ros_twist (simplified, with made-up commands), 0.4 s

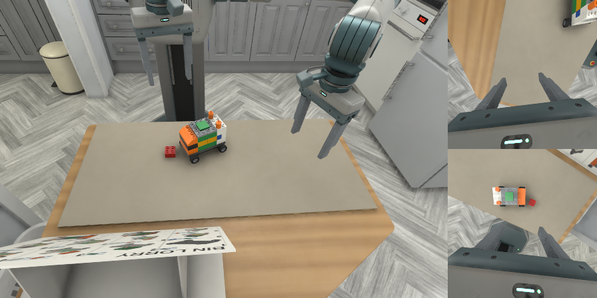R 477 13 237, 0 0 -100, 30 -95 0, 90. L 651 369 157, 0 0 -100, -90 -43 0, 90. Base. Camera 1064 92 594, -67 9 -74, 8 100 5

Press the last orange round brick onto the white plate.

finished: true
